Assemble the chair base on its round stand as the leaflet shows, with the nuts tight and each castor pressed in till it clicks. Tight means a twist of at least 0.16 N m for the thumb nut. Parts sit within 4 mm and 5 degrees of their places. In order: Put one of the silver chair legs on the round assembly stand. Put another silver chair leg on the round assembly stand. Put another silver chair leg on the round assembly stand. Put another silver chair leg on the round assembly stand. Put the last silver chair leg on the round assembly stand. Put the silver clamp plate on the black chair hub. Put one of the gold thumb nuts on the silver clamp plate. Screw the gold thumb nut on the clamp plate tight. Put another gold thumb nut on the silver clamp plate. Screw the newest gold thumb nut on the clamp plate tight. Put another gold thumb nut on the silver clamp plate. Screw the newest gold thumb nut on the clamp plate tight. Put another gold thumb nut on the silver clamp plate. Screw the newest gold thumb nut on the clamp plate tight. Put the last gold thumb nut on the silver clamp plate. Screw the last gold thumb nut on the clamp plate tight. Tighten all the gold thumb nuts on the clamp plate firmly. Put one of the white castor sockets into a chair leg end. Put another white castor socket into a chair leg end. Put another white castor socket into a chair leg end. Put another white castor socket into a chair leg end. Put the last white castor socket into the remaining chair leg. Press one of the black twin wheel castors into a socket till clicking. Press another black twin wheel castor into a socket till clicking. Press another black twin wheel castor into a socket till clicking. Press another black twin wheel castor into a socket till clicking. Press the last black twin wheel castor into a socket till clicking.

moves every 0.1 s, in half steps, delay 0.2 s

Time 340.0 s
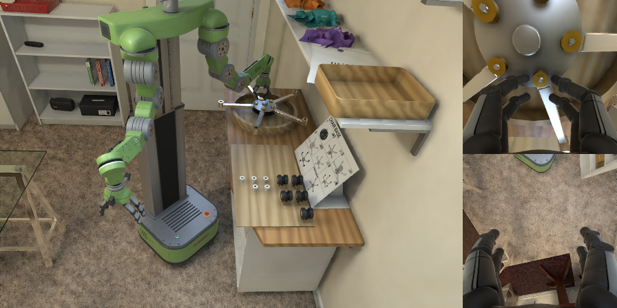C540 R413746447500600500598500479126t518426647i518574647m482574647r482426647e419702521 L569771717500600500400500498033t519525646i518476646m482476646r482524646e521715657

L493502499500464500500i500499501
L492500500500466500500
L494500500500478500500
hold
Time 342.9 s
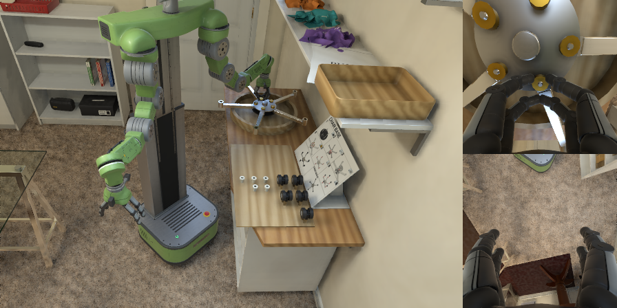C540 R413746447500600500598500479126t518426647i518574647m482574647r482426647e419702521 L569772715500600499400500499015t520515645i518484645m482495641r482505641e521714657

Lt498474486i502539476
L497500506i502539477
L499500501500500500500i502539477
Li502539476
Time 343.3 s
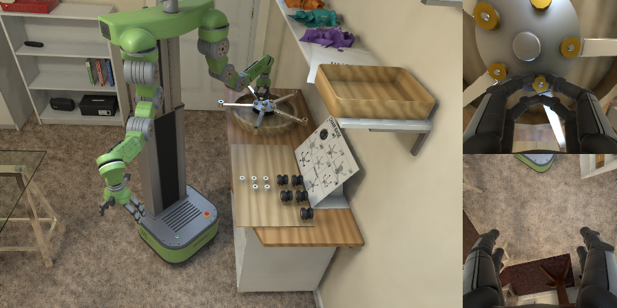C540 R413746447500600500598500479126t518426647i518574647m482574647r482426647e420702521 L570772715500600498400500498014t520515645i518485645m482495641r482505641e521715657

Lm500525483
Lt499486492i500527481m500528481r500472481
Lt499487492m500527481
Lt499488492i500526482m500526482r500474482
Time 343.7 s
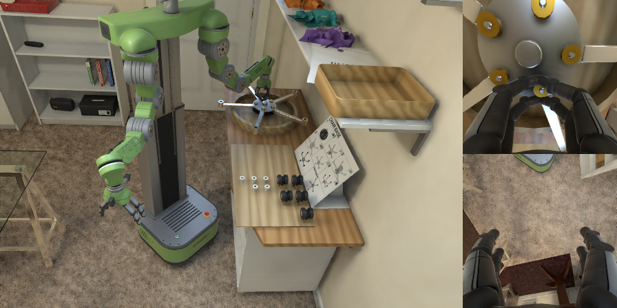C540 R413747446500600501598500479126t518426647i518574647m482574647r482426647e419702521 L570773713499600497400499498000t519502639i518496641m482495641r482505641e521715656

L496494521504502499500t499497497i500516490m500515490r500484490
L496492527506504500500t499513504i500494501m500494501r500506501
Lt499525506i500478505m500478505r500522505
Lt499528507i500473507m500476506r500524506
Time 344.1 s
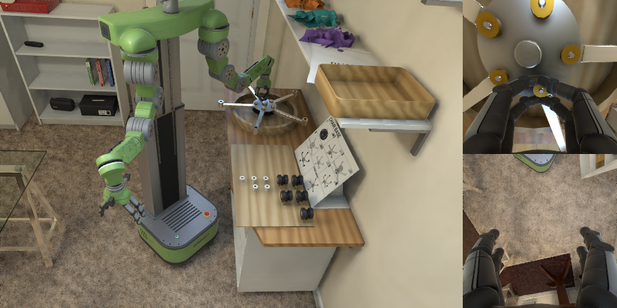C540 R413747447500600500598500479126t518426647i518574647m482574647r482426647e419702521 L570772713500600498400500500000t519503639i518496642m482494641r482506641e521715656

L492496526t499528507i500478505m500482505r500518505
L492500520501502499500t499520505i500490502r500507502
Lt499501501i500497500m500499500r500501500
Lt499494500i500500499m500501500r500499500
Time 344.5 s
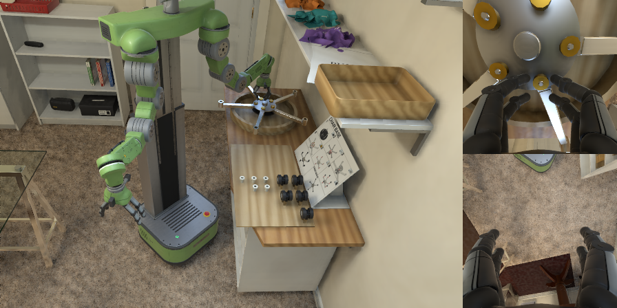C540 R413746447500600500598500479126t518426647i518574647m482574647r482426647e420702521 L569771717500600500400500500042t519531646i518473647m482473647r482527647e521714658

Lt500492499i500502500
Li500502500m500501500r500498500
Lt500491497i500514496m500514496r500486496
Lt500480492i500530488m500531487r500469487
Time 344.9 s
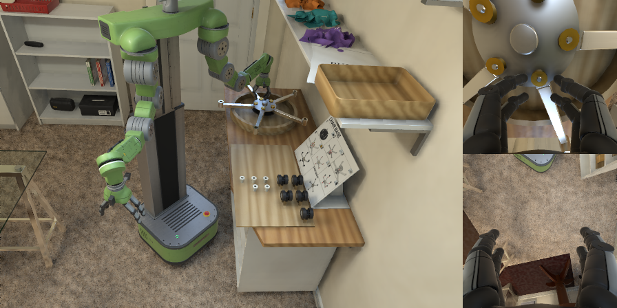C540 R413746447500600500598500479126t518426647i518574647m482574647r482426647e420702521 L569771717500600500400500500037t519527647i518474647m482473647r482527647e521714658

Lt500474489i500537482m500538481r500463481
Lt500506503i500492503m500489504r500511504
Li500490504m500481508r500519508
Lt500508504i500489504
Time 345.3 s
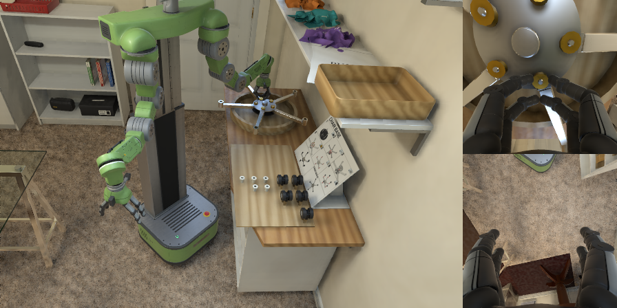C540 R413746447500600500598500479126t518426647i518574647m482574647r482426647e419702521 L570772717500600499400500500019t519519644i518483644m482495639r482505639e521715657

Lt500506502i500491502m500491502r500509502
Li500492501
hold
hold
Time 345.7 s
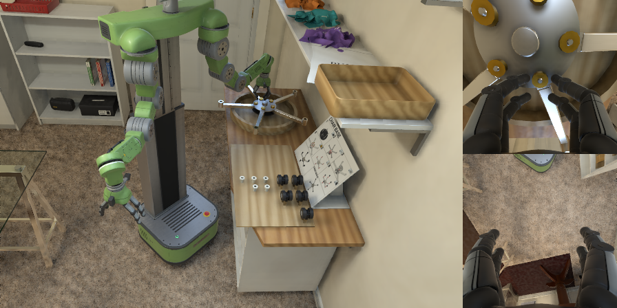C540 R413746447500600500598500479126t518426647i518574647m482574647r482426647e420702521 L569771717500600500400500500035t519526647i518475647m482476647r482524647e521714657

Lt500501500i500498501
Lt499500500
L499500499i500500501
L499484499t500499499
L504468499t500498499i500501500
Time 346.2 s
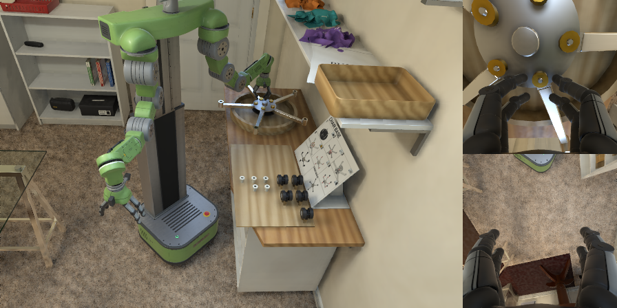C540 R413746447500600500598500479126t518426647i518574647m482574647r482426647e419702521 L569771717500600500400500500039t518527648i518472647m482476647r482525647e521714657

L523470494500508500500i500503499
L541484487500516500500i500503499
L555492484500520500500i500503499
L558496484500520500500
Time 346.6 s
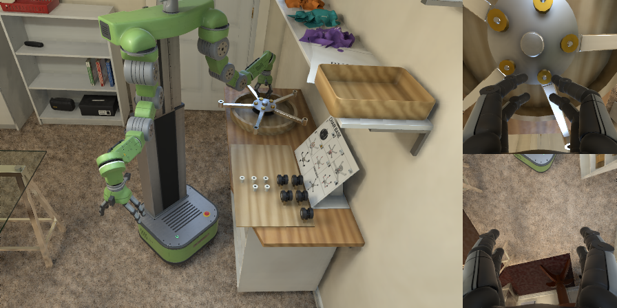C540 R413746447500600500598500479126t518426647i518574647m482574647r482426647e419702521 L574766715500600500400500506035t518525647i518474647m482476647r482525647e524712658

L551498485500518500500
L542498488501514499500
L524498493501508499500
hold
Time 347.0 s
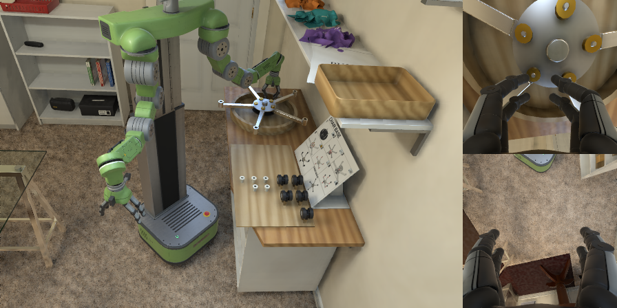C540 R413746447500600500598500479126t518426647i518574647m482574647r482426647e419702521 L586766712499600500402499519034t518525647i518475647m482476647r482525647e531708659

hold
L497498500
hold
hold
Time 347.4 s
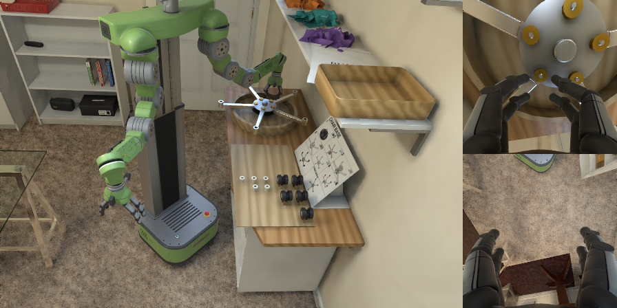C540 R413746447500600500598500479126t518426647i518574647m482574647r482426647e420702521 L587766712500600500402500520034t518525647i518475647m482476647r482525647e532708659

hold
hold
L496496501
hold
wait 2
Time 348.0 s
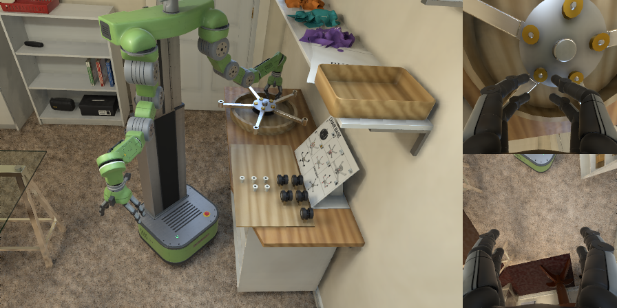C540 R413746447500600500598500479126t518426647i518574647m482574647r482426647e419702521 L587766712500600500402500520034t518525647i518475647m482476647r482525647e532708659

L500502500499512499500
L501504501499524499500
L500508503500526500500
L500512503500524500500
L500520500500514500500
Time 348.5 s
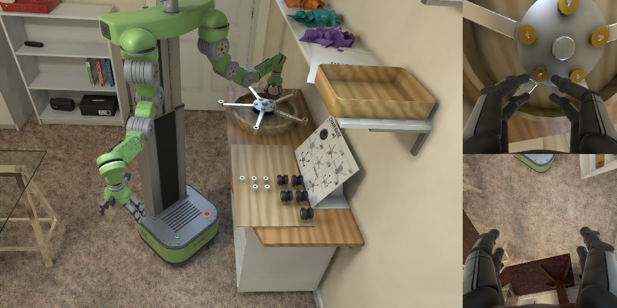C540 R413746447500600500598500479126t518426647i518574647m482574647r482426647e419702521 L587767713500600500405500531034t518525647i518475647m482476647r482525647e532707659

L500522500
L500514500
hold
hold
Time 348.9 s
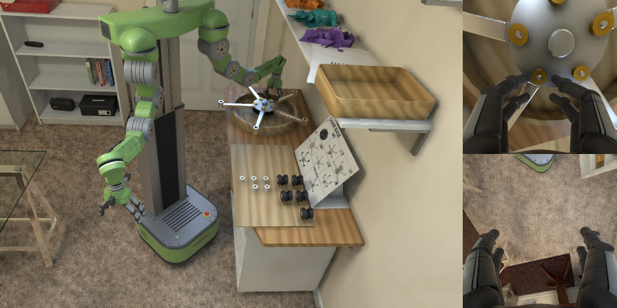C540 R413746447500600500598500479126t518426647i518574647m482574647r482426647e419702521 L588771713500600499408500539034t518525647i518475647m482476647r482525647e532707660

hold
L497498497t500494500i500506500m500506500r500495500
L497498494t500489500i500511500m500511500r500489500
Lt500488500i500512500m500512500r500488500
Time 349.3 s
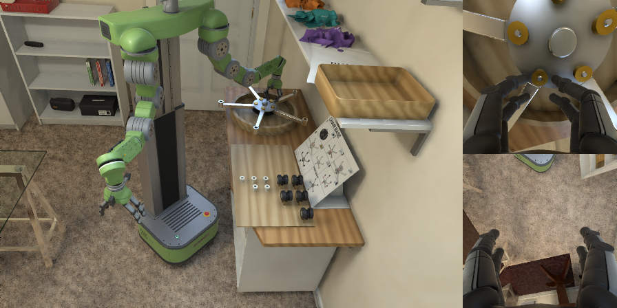C540 R413746447500600500598500479126t518426647i518574647m482574647r482426647e419702521 L588771713500600500408500539032t518524647i518476647m482476647r482524647e532707659

Lt500494498i500510497m500509497r500491497
Lt501483491i500525487m500521488r500479488
Lt501473484i500539475m500532478r500468478
Lt500472484i500541474m500529480r500471481
